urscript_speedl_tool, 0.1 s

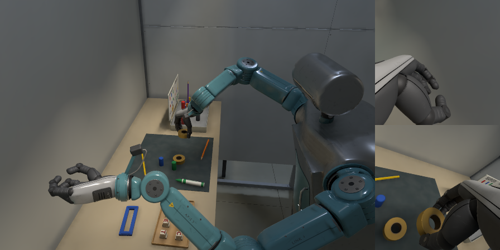R -22 633 1032, -1 100 0, -61 0 79, 48, tips 15 12 124, 21 75 125, 4 75 125. L -298 420 501, -84 -6 54, 54 -2 84, 7, tips 18 -31 106, 18 -63 108, 6 -44 74. Base. Camera 776, 0 50 87, 100 1 0

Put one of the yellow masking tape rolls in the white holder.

speedl(in_tool([-0.239, 0.130, -0.053, -0.02, -0.01, 0.41]), a=5) # right
rq_move(166) # right
set_thumb([0.000, 0.000, 0.000]) # right
set_index([0.000, 0.000, 0.000]) # right
set_middle([0.000, 0.000, 0.000]) # right
speedl(in_tool([0.000, 0.000, 0.000, 0.00, 0.00, 0.00]), a=5) # left
rq_move(236) # left
set_thumb([0.000, 0.000, 0.000]) # left
set_index([0.000, 0.000, 0.000]) # left
set_middle([0.000, 0.000, 0.000]) # left
set_base([0.000, 0.000, 0.00])
